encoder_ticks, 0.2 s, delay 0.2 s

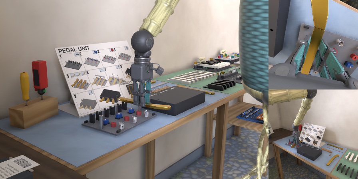R joints 107 25 37 112 -92 -42 77, 627 -111 72, 0 0 -100, -7 100 0, 24. Torso joints 802. Camera -124 826 432, 62 -74 -26, -76 -65 0
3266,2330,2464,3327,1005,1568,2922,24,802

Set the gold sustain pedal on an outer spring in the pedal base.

3260,2331,2466,3322,1005,1570,2918,14,803
